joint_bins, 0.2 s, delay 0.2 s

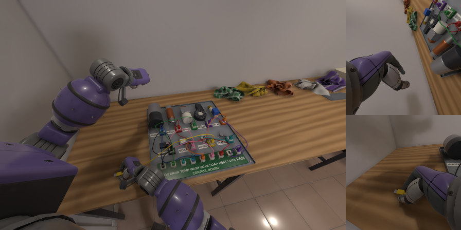R joints 25 -3 -72 88 14 -41 53, 201 303 854, -37 57 -73, 84 54 0, 8, tips 16 30 125, 15 63 126, 6 43 75, -10 40 66. L joints 36 49 -10 123 28 -75 -23, 518 325 1121, 49 54 -68, -78 63 -7, 13, tips 15 -27 125, 15 -67 125, 7 -43 74, -10 -40 66. Torso joints 517. Base. Head 18 46. Camera 107 24 1414, 66 21 -72, 31 -95 0

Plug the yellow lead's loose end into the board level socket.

128 128 128 128 128 128 128 0 129 131 127 128 126 127 128 128 128 128 128 127 128 128 128 128 128 128 128 34 128 128 128 128 128 128 128 128 128 128 128 128 128 128 128 128 128 128
